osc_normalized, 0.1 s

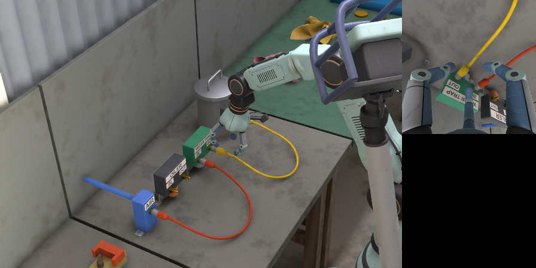R 514 -72 114, 23 -1 -97, -12 99 -4, 60, tips 0 -37 147, 33 19 146, -33 19 146. Base. Camera -289 1318 1347, 44 -67 -60, -86 -51 -5

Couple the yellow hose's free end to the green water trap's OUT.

[-0.087, 0.000, 0.079, 0.000, 0.000, 0.000, 0.18, 0.000, 0.000, 0.000, -0.006, -0.002, 0.000, 0.003, -0.006, 0.000, 0.000, 0.000, 0.000]
